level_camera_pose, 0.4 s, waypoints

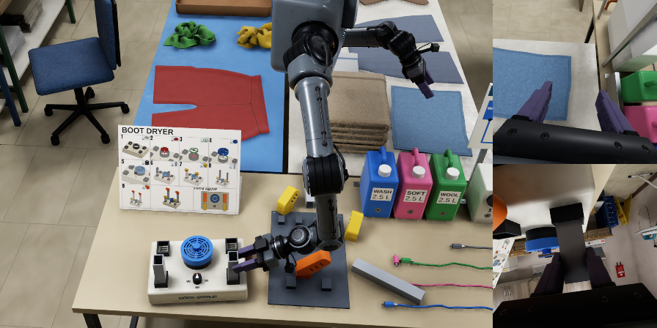R -24 1387 1022, -90 43 -6, 6 0 -100, 37. L 653 1227 1667, 60 79 -14, -23 0 -97, 70. Base. Camera 2383, 0 69 72, 100 0 0
R494847506410543494506500400037 L663807667560579486477500403070 B500500500

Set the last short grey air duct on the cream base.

R494846506410543495506501400059
